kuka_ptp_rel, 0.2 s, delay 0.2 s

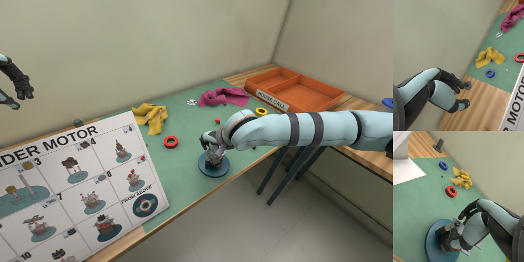R joints 87 60 -78 119 74 -70 83, 505 -89 89, 0 0 -100, 90 44 0, 14, tips 15 20 90, 14 58 92, 6 36 61. L joints 126 96 -88 116 118 -93 82, 484 307 327, 0 0 -100, -99 -12 0, 23, tips 13 -22 104, 20 -57 105, 5 -57 106. Torso joints 202. Base. Camera 175 -8 507, 72 -8 -69, -10 -99 2

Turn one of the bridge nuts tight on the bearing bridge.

R: PTP_REL {A1 0.07, A2 0.02, A3 0.03, A4 0.03, A5 0.11, A6 -0.05, A7 0.00}
R: GRIP(10.1)
R: SET_thumb({thumb_x -0.7, thumb_y 1.2, thumb_z -0.2})
L: GRIP(22.6)
